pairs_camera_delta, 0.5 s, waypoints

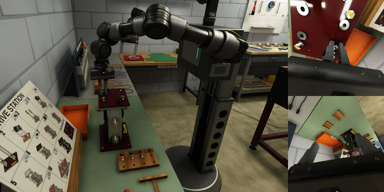R -119 -321 1285, -18 98 -3, 95 17 -26, 100. L -202 -21 878, -4 90 43, -94 11 -33, 12. Camera 1394, 4 -90 -43

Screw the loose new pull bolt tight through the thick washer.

R: position x=+0 y=+0 z=+0 | L: position x=-6 y=+0 z=+1 rotation rx=-2.9 ry=+61.9 rz=+29.6 grip=+10
